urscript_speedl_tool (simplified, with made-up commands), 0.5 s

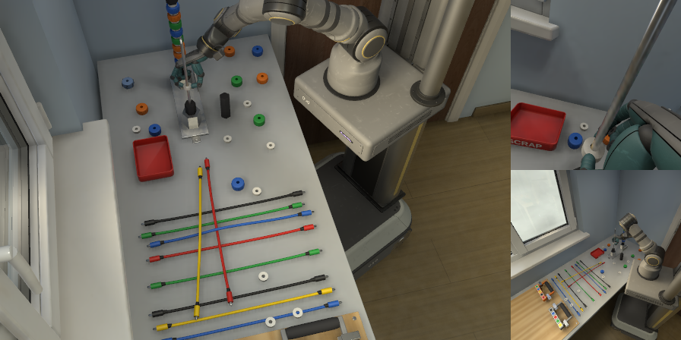R -187 1184 1088, -6 90 -44, -99 0 13, 10, tips 15 23 91, 15 54 92, 5 37 55. Base. Camera 1344, 0 82 57, 100 0 0

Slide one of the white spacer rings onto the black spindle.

speedl(in_tool([-0.047, 0.000, 0.095, 0.00, 0.00, 0.00]), a=5)
rq_move(224)
set_thumb([0.000, -0.008, 0.002])
set_index([-0.002, 0.010, 0.004])
set_middle([0.000, -0.002, 0.002])
set_base([0.000, 0.000, 0.000])
